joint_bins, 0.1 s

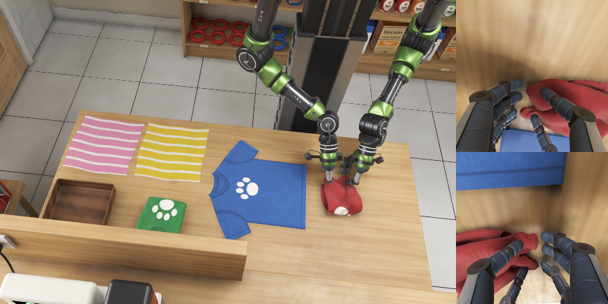R joints -59 -15 87 -40 -48 -95, 286 43 21, 1 21 -98, -100 2 0, 28, tips 0 -23 145, 12 22 146, -12 23 146. L joints -27 -30 97 -27 -30 -122, 288 114 20, 3 -21 -98, 99 12 0, 28, tips 0 23 145, 12 -22 146, -12 -22 146. Torso joints 788. Base. Camera 1114 -333 1356, -56 0 -83, -6 100 4

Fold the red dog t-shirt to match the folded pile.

128 128 128 128 128 128 59 128 129 128 128 128 128 128 128 128 128 128 128 128 128 128 58 128 128 128 128 129 128 128 128 128 128 128 128 128
